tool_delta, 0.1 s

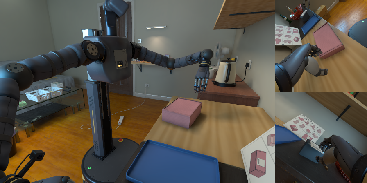R -105 321 191, 75 65 -14, 64 -76 -12, 31, tips 15 24 124, 21 69 125, 4 70 125, -12 70 121, -28 72 109. L 384 264 870, 5 99 9, 52 -11 85, 62, tips 15 -8 124, 21 -85 125, 4 -85 125, -12 -86 122, -28 -88 109. Base. Camera 1154, 0 31 95, 100 1 0

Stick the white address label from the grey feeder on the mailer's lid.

R499505507500500500501t500500500i500500500r500500500l500500500 L499499500t500500500i500500500m500500500r500500500 B500500500
